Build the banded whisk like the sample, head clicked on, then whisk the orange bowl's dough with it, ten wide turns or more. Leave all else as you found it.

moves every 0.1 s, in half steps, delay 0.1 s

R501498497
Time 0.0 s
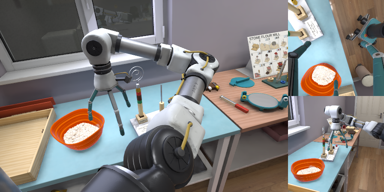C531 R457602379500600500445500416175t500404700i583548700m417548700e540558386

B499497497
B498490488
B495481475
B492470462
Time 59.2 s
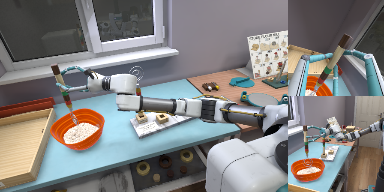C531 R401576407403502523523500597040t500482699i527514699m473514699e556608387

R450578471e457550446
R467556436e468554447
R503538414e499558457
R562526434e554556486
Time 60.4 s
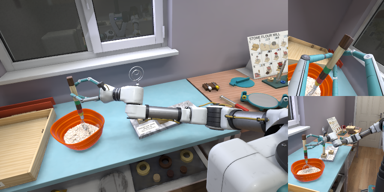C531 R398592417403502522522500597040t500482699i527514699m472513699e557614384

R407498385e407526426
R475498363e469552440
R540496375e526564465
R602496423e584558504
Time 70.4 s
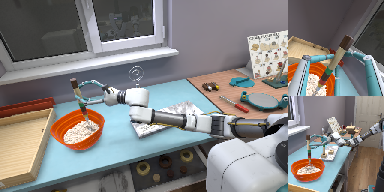C531 R409592411403502523523500597038t500488697i522522702m472518701e563624379

R363500450i494485497m500483499e370482442
R379498409i501484497m504483496e381500422
R420498375e416526414
R488498363e475554427
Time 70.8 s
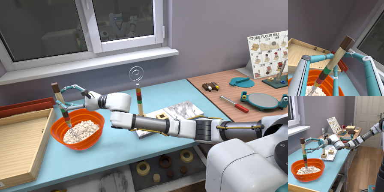C531 R390593397403502523523499597037t500484698i524516701m474516700e545623369

R554496383i502495497m503499498e532566455
R611496436i503496497m503496498e588562497
R635496501i503496497m502493497e617540534
R622496567i501492498m500486497e618506565
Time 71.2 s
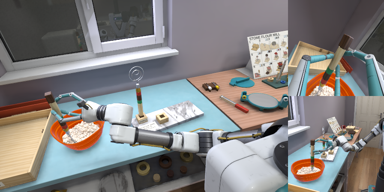C531 R402592387403502523523499597038t500487698i527518698m476520699e553632365

R581498613i499488499m501483497e589474579
R513496630i498485501m502483498e530446570
R448496613e467436548
R391496560e407440506
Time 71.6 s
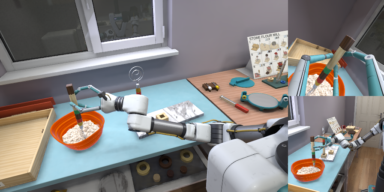C531 R409592405403502523523500597038t500484699i524517700m474514699e561627376

R367498496e378458465
R379498425e382490428
R419496378e416522414
R488496363i500499499m501500501e475552425
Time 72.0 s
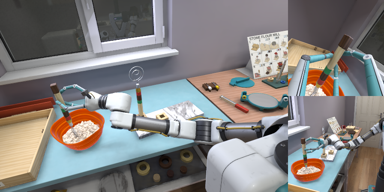C531 R390593397403502523523499597038t500483699i526514700m476516699e545623368

R554496383m500498502e531566453
R609496437i497500498m498494502e585562497
R634498499i495495497m498485501e615542535
R622498567i494490497m500483499e616508566
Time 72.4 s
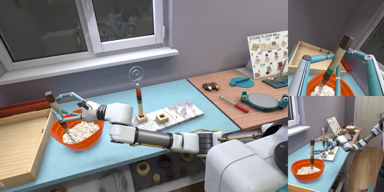C531 R405593388403502523523499597038t500488697i525520699m474519702e553633364

R580498611i494485497m503482496e589474579
R512496628e530446570
R447496611e467434548
R391496560e408440507
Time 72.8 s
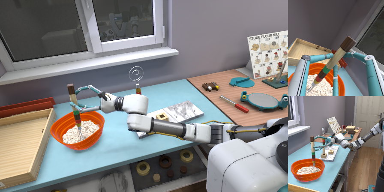C531 R409593405403502523523500597037t500484698i522519698m472513700e561627375

R367496498
R379496425
R420496380
R488498363e474552423
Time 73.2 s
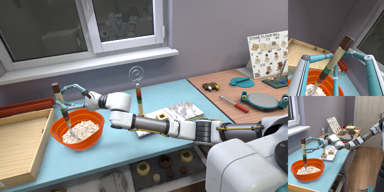C531 R390593400403502523523499597037t500484698i524516698m474516700e544624367

R553496381i501498502m501498500e531564453
R609496437i501499502m500495500e586560498
R634496499i500498502m499491499e615542535
R622496567i498492501m499485498e616508566
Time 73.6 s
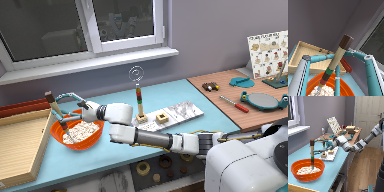C531 R402592387403502523523499597038t500487697i526520701m475520700e553633363

R582498610i498487499m501483497e590474580
R512496628i498483497m504482496e532446574
R448498613
R391496560
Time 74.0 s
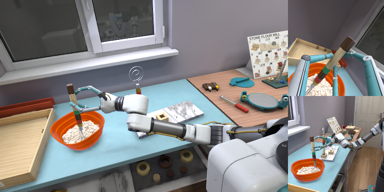C531 R409592405403502523523500597037t500483699i522518700m472511699e561628374

R366496497
R379498425e383490430
R419498378e416520414
R488498363e476552424
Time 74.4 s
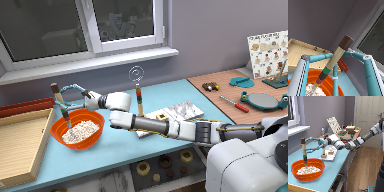C531 R390593397403502523523499597037t500483699i525515700m474514699e544624367

R553494381i501499499m502502501e531566449
R611494436i501500498e583562493
R632496500i500499498m501498502e611542532
R614496565i498492498m501490501e607508566
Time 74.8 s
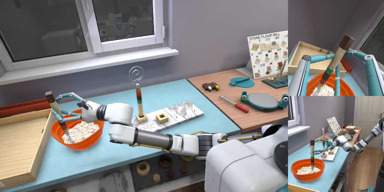C531 R405592388403502523523499597039t500488697i526521699m475521701e552634362

R577498599i497486498m501483499e585480574
R539496583i496482498m503482496
R518496549
hold
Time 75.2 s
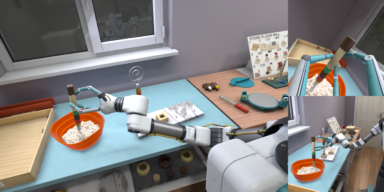C531 R412592400403502523523500597037t500484698i523518699m473513700e562631372

hold
hold
hold
hold
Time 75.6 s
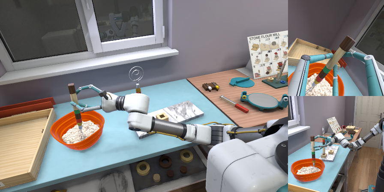C531 R412592401403502523523500597037t500483698i523518699m473513700e563631372

R493498586
R481496659e502412581
R440494656
R403492581i505494501m504505499
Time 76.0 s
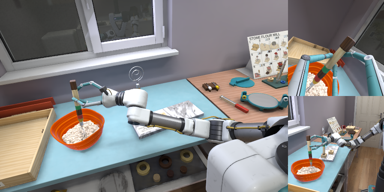C531 R407593420403502523523500597037t500483699i522518699m472512700e562622380

R390492467i507492502m507509499
R410494392i508489502m508509499
R474498366i504486501m507500499e467558427
R541496377i499483498m503489498
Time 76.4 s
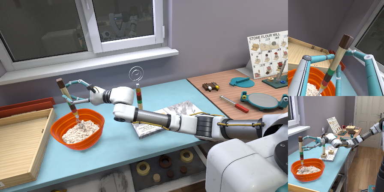C531 R395592409403502523523500597039t500489697i530516702m479526699e548622372

R603494425i495484496m501483498
R635496485
R627496556e623504558
R593498606i493502498m493489501e603466578
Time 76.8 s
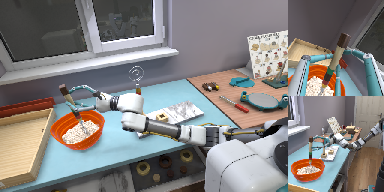C531 R412592403403502523523500597038t500484698i529513700m478519699e562631372

R525496628i490504497m493488501e543434577
R459496621i490502497m494487501
R400496571i494492498m499486499
R366496510i499483499m504486498
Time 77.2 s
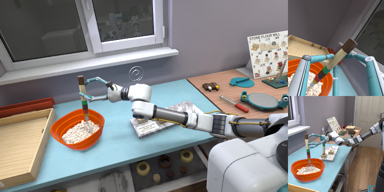C531 R411592421403502523523500597039t500487697i519524698m469514701e564621382

R374498437i499483500m510488496
R407498385e405528420
R475498363e466560425
R540496375e523574446
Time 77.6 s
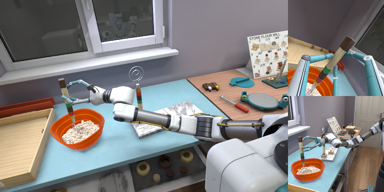C531 R395592406403502523523499597037t500485698i523518700m473515700e548623372

R601494426e581566485
R634496486e617544522
R627496556e622506556
R592498605e601468575
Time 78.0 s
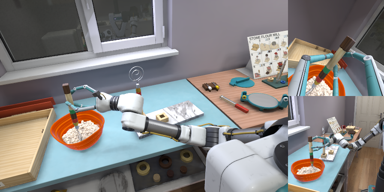C531 R412592403403502523523499597037t500485698i522519700m472513700e562631372

R525496628
R459496621
R400496571
R366498510
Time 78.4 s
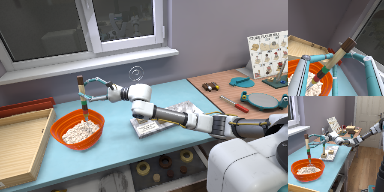C531 R411592422403502523523500597037t500484698i521520700m471512700e563622381

R374498437e379492443
R407496385e406526422
R476498365e466560425
R540494375e523574442
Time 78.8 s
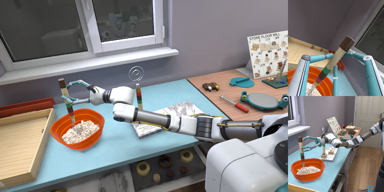C531 R395592409403502523523499597037t500484698i522518700m473514700e548623371

R603494425e580568483
R634496486e616546520
R627498556e621506557
R593498606e600470577
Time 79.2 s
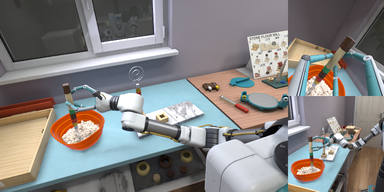C531 R412592403403502523523500597037t500484698i522519700m472513700e562632371

R525496628e543438577
R459496621
R400496571
R367496512
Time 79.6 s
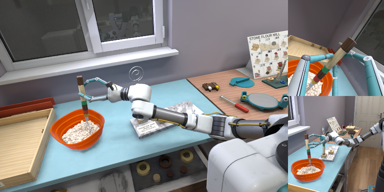C531 R408592422403502523523500597037t500484698i521520700m472512700e563622381

R374496437
R407498385e404526418
R475498363e465560421
R542496374e523574442
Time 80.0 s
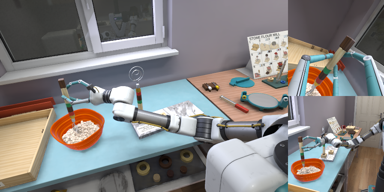C531 R395592409403502523523499597037t500484698i522518700m473515700e547623370

R603496425e579568482
R634496486e615546521
R619496553e613506556
R585496597
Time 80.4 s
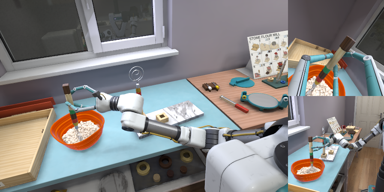C531 R413592405403502523523500597037t500484698i521519700m472513700e561632370

R547496588
R520496557
hold
hold
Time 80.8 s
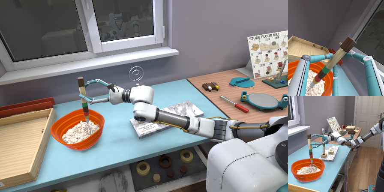C531 R417592414403502523523500597037t500484698i521519700m472513700e568628377

hold
hold
hold
hold
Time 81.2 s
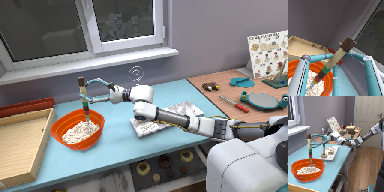C531 R417592415403502523523500597037t500484698i521519700m472513700e568628378

hold
hold
R496498505
R472498545
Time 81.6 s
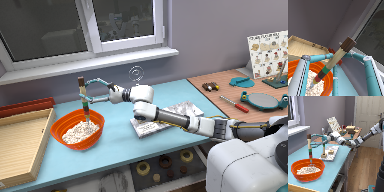C531 R417592415403502523523500597037t500484698i521519700m472513700e568628378

R443496582
R412484560
R399466503e407450497
R429434446e426472486
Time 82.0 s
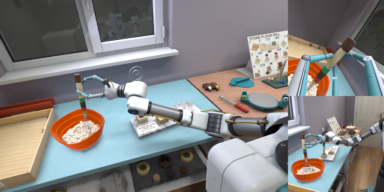C531 R404589422403502522522500597037t500484698i521519700m472513700e558620381

R475402425
R512380443
R533370464501500497500
R554374457501496486500e532418567
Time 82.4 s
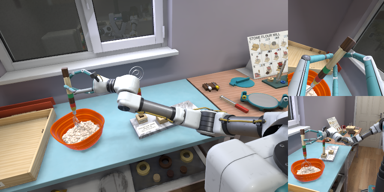C531 R404574414403502523523499597037t500484698i521519700m472513700e553616381

R582388437501490470500e560390588
R619422430504486457500e598378599
R650460440503482448500e625378593
R667494463504482445500e643384581
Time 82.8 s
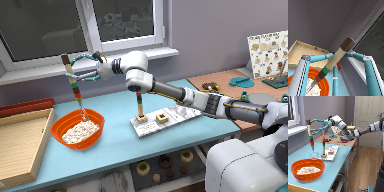C531 R420562406404519518517494598037t500484698i521519700m472513700e565599395

R674512479503482443500e648390565
R674522493503482443500
R674530504503482443500
R670538518501482444500
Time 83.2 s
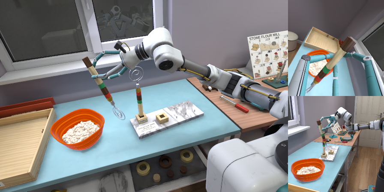C531 R447566404412546511506488599037t500484698i521519700m472513700e587584404

R666544527501482444500
R662548536501482447500
R657552541501482447500
R654556547501482449500
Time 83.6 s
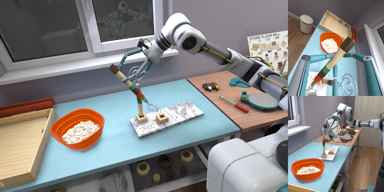C531 R474576410428569504493487599037t500484698i521519700m472513700e604575405

R649562550503482448500
R644570553503484448500e563468490
R638576556502484446500
R631586560502484446500
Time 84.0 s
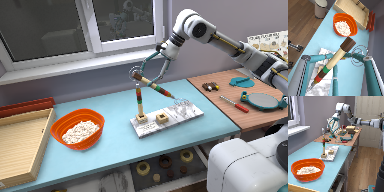C531 R498588419448586500480488597037t500484698i521519700m472513700e614570404

R623594562503484448500
R612606566503484448500
R601616567502486451500
R591626569503486452500
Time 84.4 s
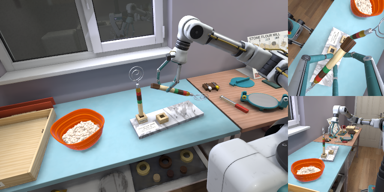C531 R518605430473596499469493595037t500484698i521519700m472513700e618570403

R582634566503488455500
R569638558503488460500
R556638547503490469500e490540499
R534626529504494477500e495542496
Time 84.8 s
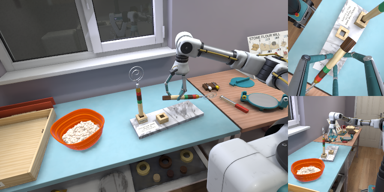C531 R532629441496600499462500592037t500484698i521519700m472513700e616575403

R518606513e499540494
R506570503e500530496
hold
hold
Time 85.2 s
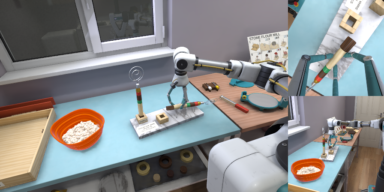C531 R534641442500600500461500592037t500484698i521519700m472513700e616580403

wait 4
R498496496
hold
hold
R494508497503490494500
R489520497505482488500
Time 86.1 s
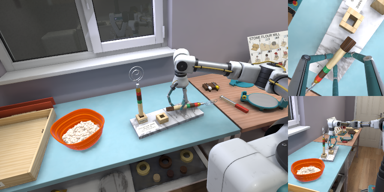C531 R534641442500600500461500592037t500484698i521519700m472513700e616581403

R486524496504478486500
R489520497505480488500
R494512497
R498506496
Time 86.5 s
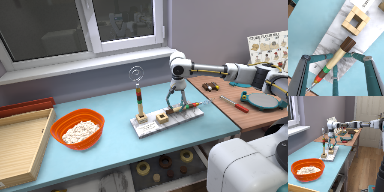C531 R533645442506600502452501587037t500484698i521519700m472513700e612582403

hold
hold
R499498498
hold
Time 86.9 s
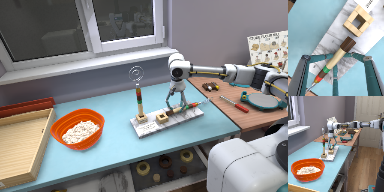C531 R533646442506600503450500587037t500484698i521519700m472513700e612582403

hold
hold
Rt500512497i503496500m502501500
R499492498t500504499i501499500m501500500
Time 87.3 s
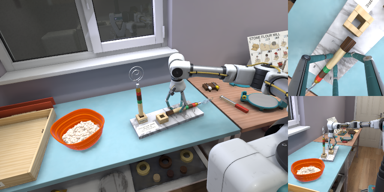C531 R533646442506600503450500587037t500484698i521519700m472513700e612582403

R496468502t500499500i500499500m499499500
R494438506t500497500i500499500m498497500
R492396507t500498500i501500500m497498500e490430510
R495370503t500498500i502501500m497500500e492394511
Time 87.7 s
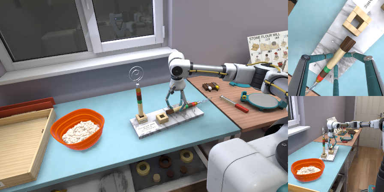C531 R532641443507600503450500587040t500482699i522519700m472515700e611578404

R497366499t500493500i505502500m495503500e498382508
R499384498t500483501i510502500m492506500e497406504
R501422497t500479501i514503500m489508500
R499456498t500483500i512503499m490507499
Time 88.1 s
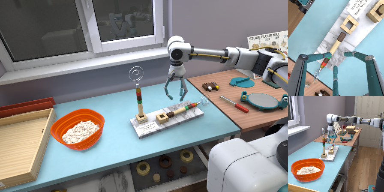C531 R532620444507600504450500587065t500465700i533522700m463520700e610562405

Rt500491500i506501499m495504499
Rt500496500i501499500m500501500
Rm503499500
Rm504498500
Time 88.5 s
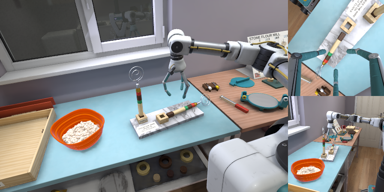C531 R532618444507600503450500587077t500456699i538522700m459523700e610561405

R499502498t500503500i498498500m502499500
R497524499493502499500t500505500i496497500m505498500
R495552503486504499500t500505500i496497500m504498500
R493576504478506498500t500505500i495498500m504498500
R491586505478506498500t500503500m504497500
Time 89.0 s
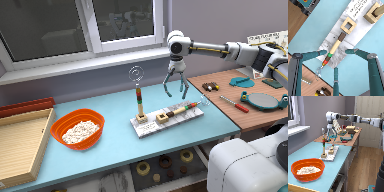C531 R532623444507600499451504587067t500461700i534520700m464521700e608564405

R493580504481506499500t500506499i492495499m508495499
R496564502484504500500t500501500i499499500m502499500
R497540499t500499500
R499520498i503502500m498501500
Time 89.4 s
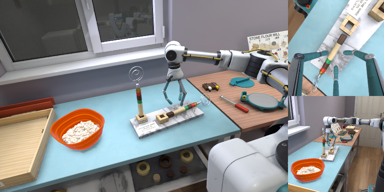C531 R531635444508599488454514587057t500465699i529517699m469518699e604570406

R499506498
hold
hold
hold
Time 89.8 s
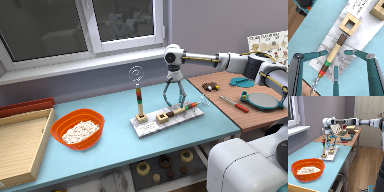C531 R531637444508599487454515587060t500463699i532518699m468518699e604571406

R501514493502500499500
R503530489504500500500e514510497
R506544485505500502500
R506548483505500502500
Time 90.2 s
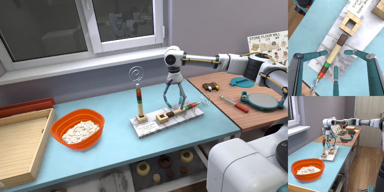C531 R531641443508599488454514588060t500463699i532518699m468518699e606572405

R509540479
R508528477
R506514483
hold
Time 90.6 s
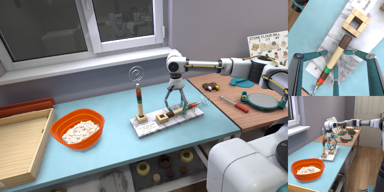C531 R533646441507599489454513588060t500463699i532518699m468518699e609575405

hold
hold
hold
Rt500510501i502501500m501499500
Rt500516498
